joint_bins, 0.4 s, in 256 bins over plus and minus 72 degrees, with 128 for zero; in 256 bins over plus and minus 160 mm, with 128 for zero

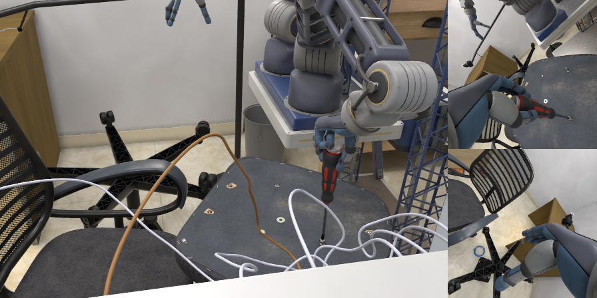R joints -18 -14 11 132 -28 32 50, 521 8 951, 0 0 -100, 100 0 0, 81, tips 13 -10 103, 18 89 104, 3 90 105, -11 90 102. L joints 59 45 -35 76 -145 -106 12, 336 579 856, 2 -4 -100, -31 95 -5, 21, tips 11 -20 104, 19 -52 105, 4 -55 105, -8 -37 47. Torso joints 359. Camera 651 1224 1289, -16 -84 -51, -98 18 1

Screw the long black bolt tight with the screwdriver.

128 128 128 128 128 128 128 255 128 128 128 128 128 128 128 128 128 128 128 128 126 118 117 151 159 148 167 19 128 128 128 128 128 128 128 128 128 128 128 128 128
